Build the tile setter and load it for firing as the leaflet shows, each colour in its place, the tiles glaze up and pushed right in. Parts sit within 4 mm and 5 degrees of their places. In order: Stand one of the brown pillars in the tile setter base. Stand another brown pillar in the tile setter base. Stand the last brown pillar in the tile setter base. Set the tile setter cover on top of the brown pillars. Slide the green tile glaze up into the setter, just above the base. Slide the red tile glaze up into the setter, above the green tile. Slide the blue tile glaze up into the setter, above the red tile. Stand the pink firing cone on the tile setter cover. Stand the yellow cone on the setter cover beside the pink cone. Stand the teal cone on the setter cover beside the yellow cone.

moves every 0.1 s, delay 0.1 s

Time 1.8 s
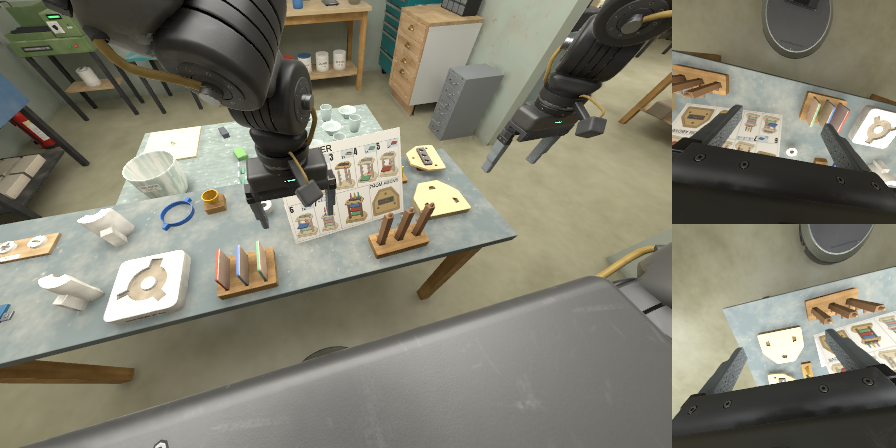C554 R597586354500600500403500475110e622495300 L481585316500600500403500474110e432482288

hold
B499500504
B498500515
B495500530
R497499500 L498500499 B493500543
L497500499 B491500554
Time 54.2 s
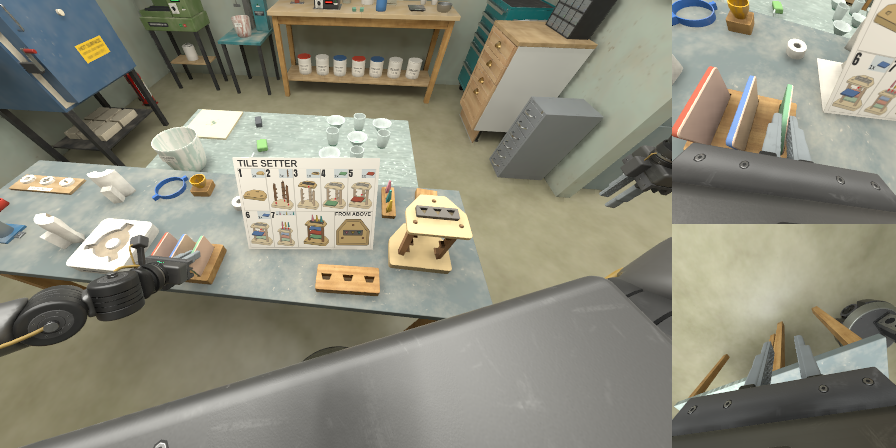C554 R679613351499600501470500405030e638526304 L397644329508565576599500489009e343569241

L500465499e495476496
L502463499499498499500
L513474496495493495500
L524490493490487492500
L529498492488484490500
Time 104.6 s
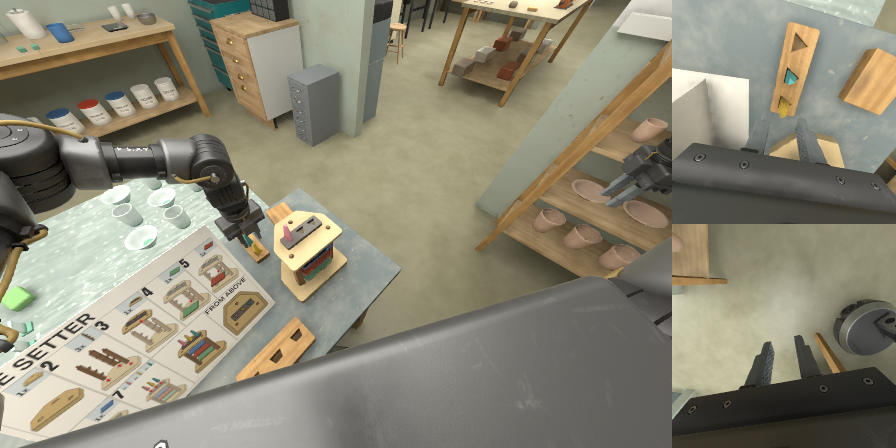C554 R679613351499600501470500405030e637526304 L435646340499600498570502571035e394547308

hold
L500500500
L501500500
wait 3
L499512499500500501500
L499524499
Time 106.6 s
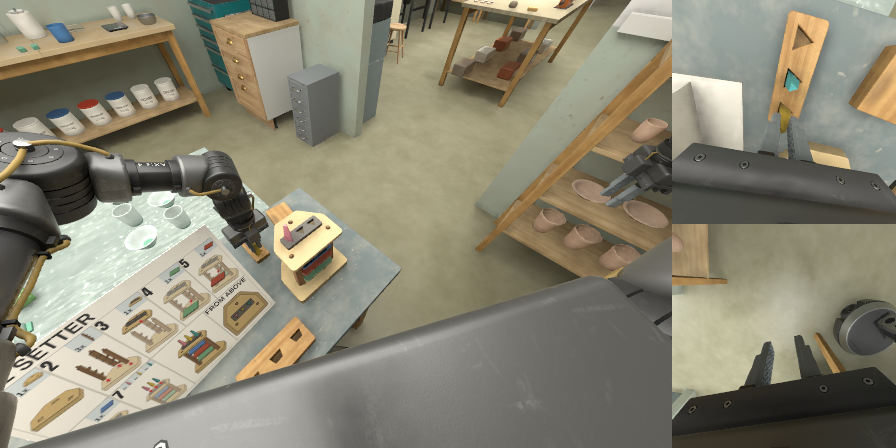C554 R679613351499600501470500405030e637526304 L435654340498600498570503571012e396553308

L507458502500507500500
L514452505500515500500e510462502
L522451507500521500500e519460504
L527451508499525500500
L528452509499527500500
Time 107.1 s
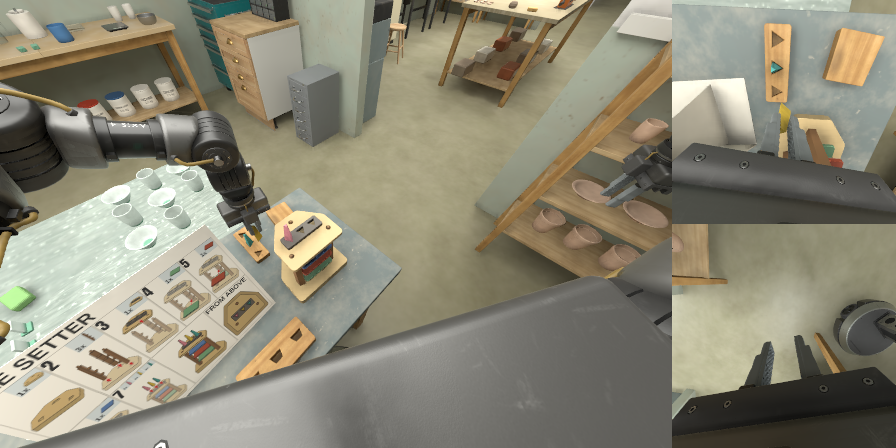C554 R679613351499600501470500404030e637526304 L444630342497600499587503548012e402535309

L527453509500527500500
L528453506500529500500
L530455501500532500500
L534458493500536499500
L536462484500541499500e524464490
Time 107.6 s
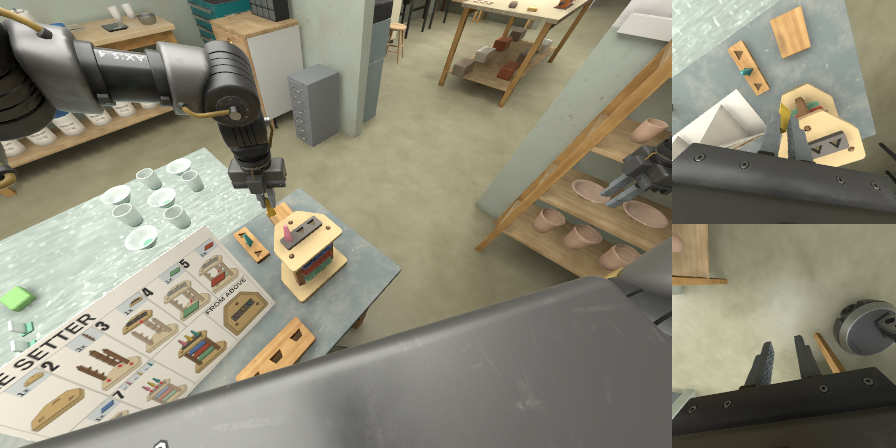C554 R679613351499600501470500405030e638526304 L459606344497600500600503494012e415516308

L537468475500545500500e523467489
L535477470499545500500e520474490
L529495474499536500500
L519512482499525500500
L510520491500513499500
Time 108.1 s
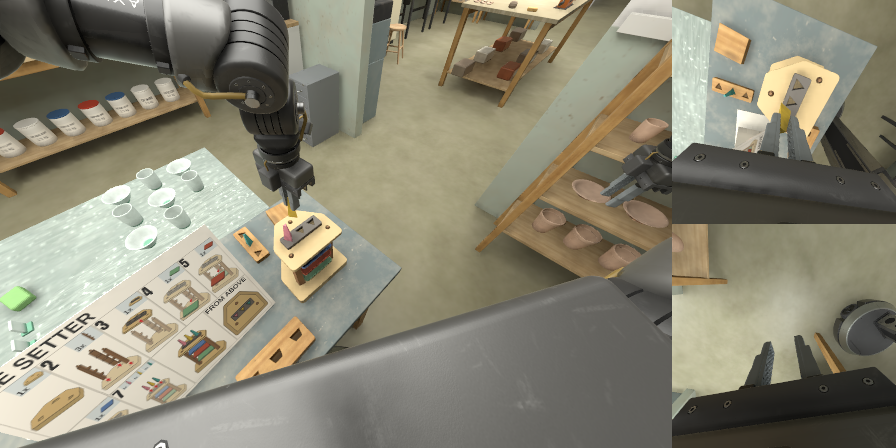C554 R679612352499600501470500405030e637526304 L476598332497600502573503431012e425506305

L502520498500504499500
L499513500
L499506500
hold
L500500499
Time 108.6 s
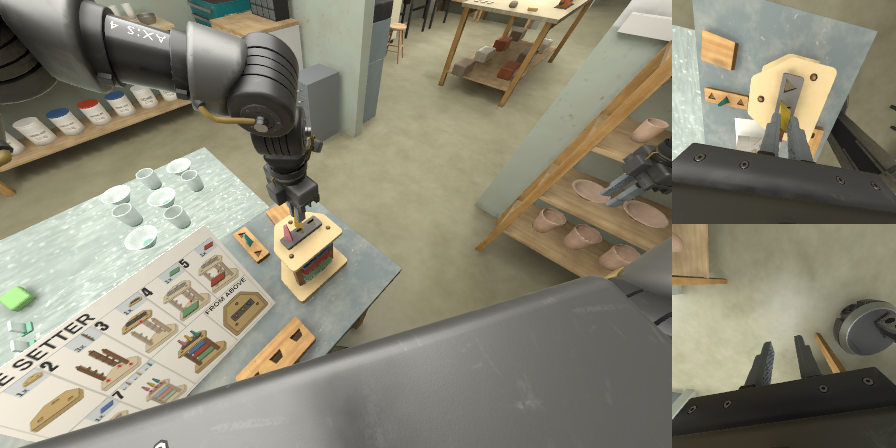C554 R679612351499600501470500405030e638526304 L476604331498600502570502429012e425510307

hold
hold
L500503500
L500507499500501500500
L500509499
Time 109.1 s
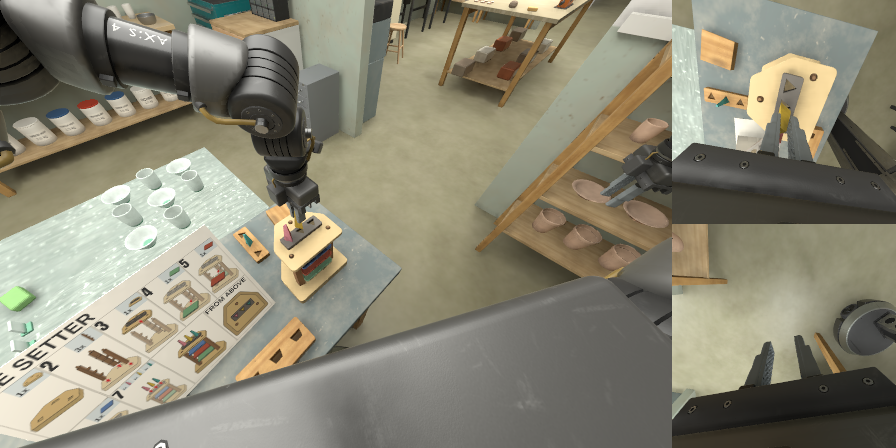C554 R679613351499600501470500405030e637526304 L477605331498600502570502429012e425510307

L500510500
L500511500
L500510499
L500506500
L499502500
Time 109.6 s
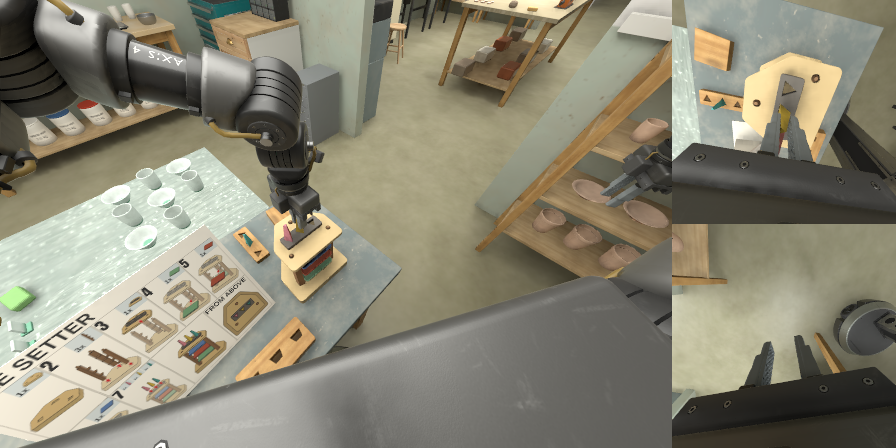C554 R679613351499600501470500405030e637526304 L477610330498600502570502428012e426514309

hold
hold
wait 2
L500500500500500500514
hold
hold
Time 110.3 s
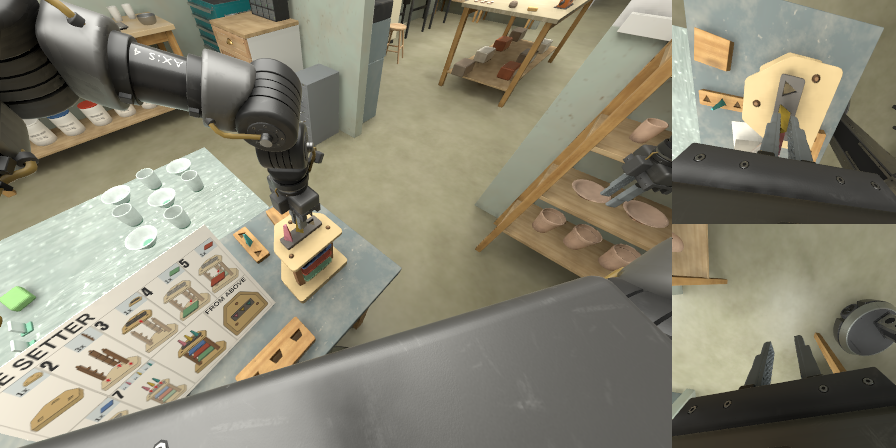C554 R679613351499600501470500405030e637526304 L477610331498600502570502428014e426514309

hold
L500498500
L500486499
L499473500500499500508
L492467502500493500500
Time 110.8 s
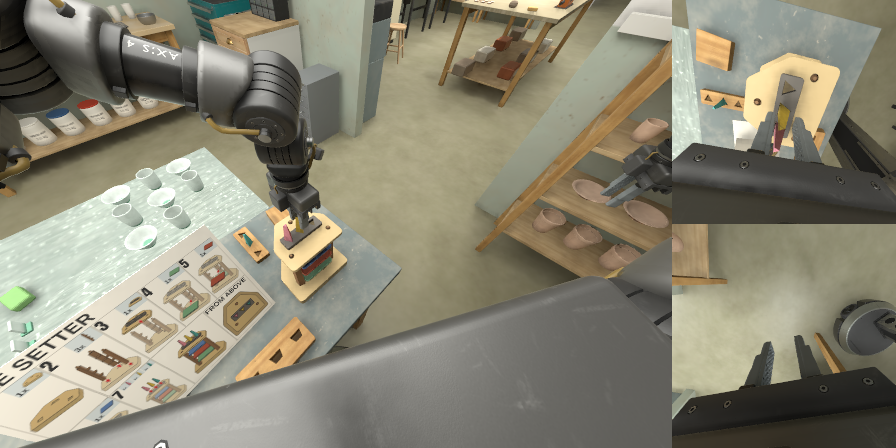C554 R679613351499600501470500405030e637526303 L477605331498600502570502429034e425510307

L484470505500485500500
L469487511500472500500
L456506516500461500500
L451519518500457500500e466518501
L452524517500457500500e468521501
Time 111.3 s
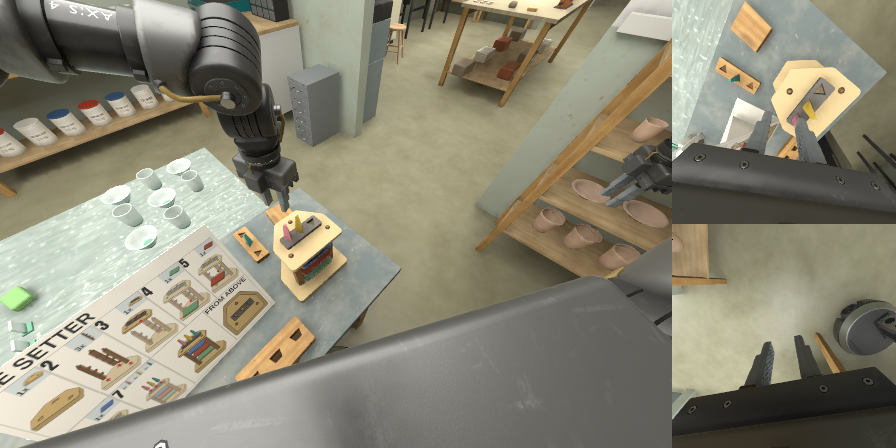C554 R679613351499600501470500405030e637526304 L460601337498600501597502474034e412511305

L456529515500460500500e471525502
L460534513500464500500
L463538513500467501500
L466541513500469501500
L467543513500469500500
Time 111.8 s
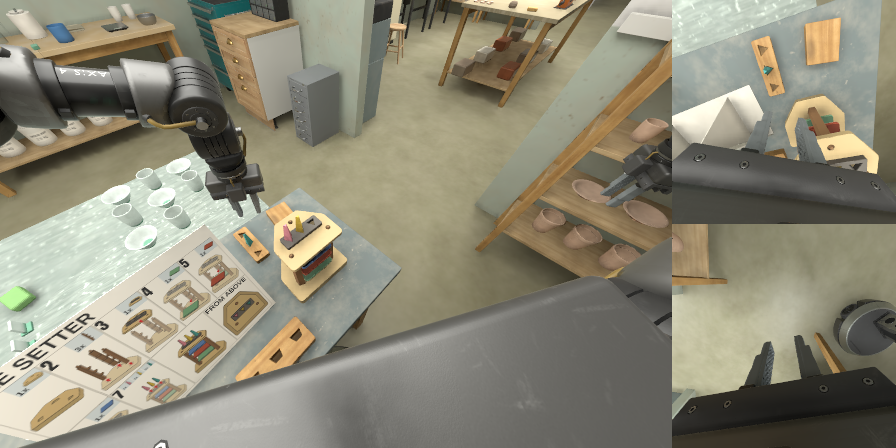C554 R679612351499600501470500405030e637526304 L440617344498600499594503534034e401523306

L468543512501471500500
L473544509501476501500
L480544506501482501500
L489537503501490500500
L496527501
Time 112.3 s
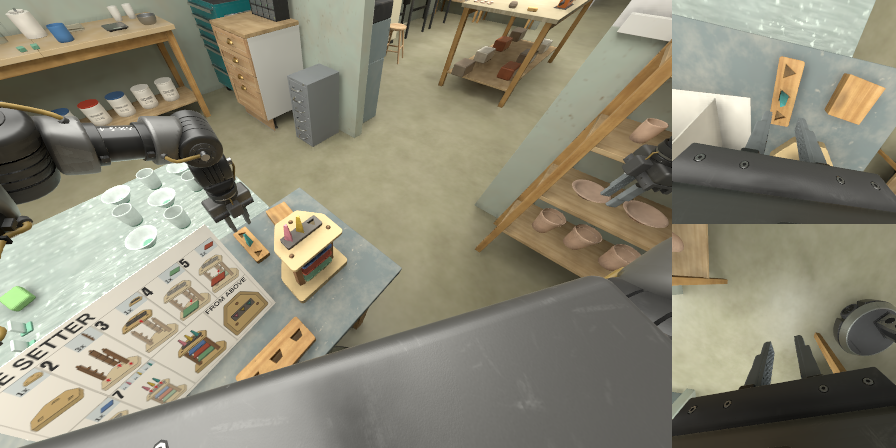C554 R679612351499600501470500405030e638526304 L427640349498600498571503571034e394542307

L500515500
L500506500
hold
hold
hold
L500512499e503505501
